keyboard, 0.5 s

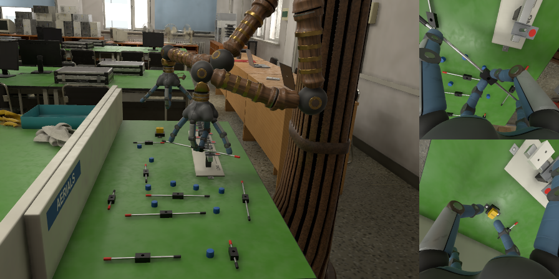R -208 461 1976, 0 100 0, -3 0 -100, 39, tips 0 -30 179, 145 0 157, 0 29 179, -145 0 159. L -20 466 1324, 0 100 -1, 45 1 89, 14, tips 0 16 176, 126 0 172, 0 -18 176, -125 0 172. Base. Camera 624, 1 31 95, 100 -4 0

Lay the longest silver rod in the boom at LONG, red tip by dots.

R> x1 L> d35 w99 q29 x14
